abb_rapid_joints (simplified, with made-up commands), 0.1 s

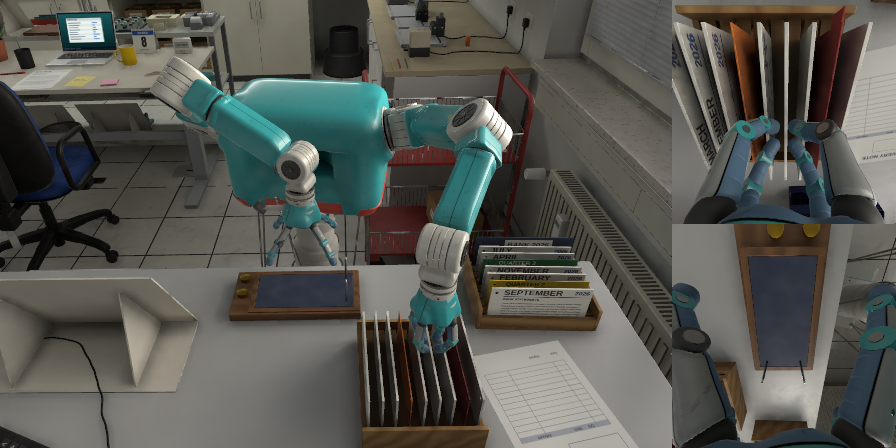R joints 132 17 -105 89 -49 62 115, 375 70 900, 0 -1 -100, -82 57 -1, 126, tips 0 -95 108, 95 0 109, 0 95 109, -95 0 109. L joints 113 55 -125 65 -50 70 162, 590 360 883, 0 0 -100, -83 56 0, 18, tips 0 16 123, 16 0 123, 0 -16 123, -16 0 123. Torso joints 321. Base. Camera 1230 325 1583, -80 -17 -57, -19 98 -2
T_ROB_R: MoveAbsJ [132.0,16.8,-105.0,88.5,-49.0,62.4,115.1], v10, fine, tool0;
T_ROB_R: g_MoveTo 126.1;
T_ROB_R: Set_thumb [0.0,-95.1,107.5];
T_ROB_R: Set_index [95.2,0.0,108.6];
T_ROB_R: Set_middle [0.0,95.2,108.6];
T_ROB_R: Set_ring [-95.2,0.0,108.6];
T_ROB_L: MoveAbsJ [112.9,55.5,-124.5,65.0,-49.9,70.5,161.9], v10, fine, tool0;
T_ROB_L: g_MoveTo 18.1;
T_ROB_L: Set_thumb [0.0,15.7,123.3];
T_ROB_L: Set_index [15.7,0.0,123.2];
T_ROB_L: Set_middle [0.0,-15.8,123.5];
T_ROB_L: Set_ring [-15.8,0.0,123.1];
Set_torso [320.9];
Set_base [0.0,0.0,0.0];

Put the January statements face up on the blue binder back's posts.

T_ROB_R: Set_index [95.5,0.0,108.0];
T_ROB_R: Set_middle [0.0,95.5,108.0];
T_ROB_R: Set_ring [-95.5,0.0,108.0];
T_ROB_L: MoveAbsJ [112.6,55.5,-124.5,65.1,-50.0,70.1,161.9], v20, fine, tool0;
T_ROB_L: g_MoveTo 18.4;
T_ROB_L: Set_thumb [0.0,16.0,122.7];
T_ROB_L: Set_index [16.0,0.0,123.6];
T_ROB_L: Set_middle [0.0,-15.7,123.4];
T_ROB_L: Set_ring [-16.1,0.0,123.5];
